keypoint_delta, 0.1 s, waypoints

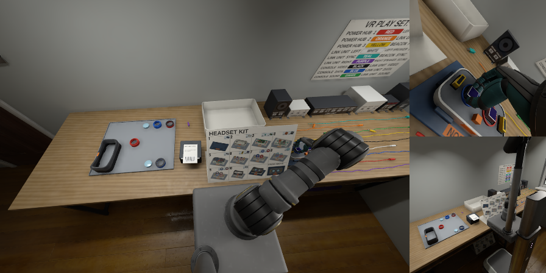R 535 699 406, 0 100 0, -13 0 99, 22, tips 13 21 104, 18 55 105, 3 55 106. Base. Head -5 55. Camera 1540, 0 82 57, 100 0 0

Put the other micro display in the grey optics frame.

R500495500502500495500500507t500497500i500503500m500502500 E499499
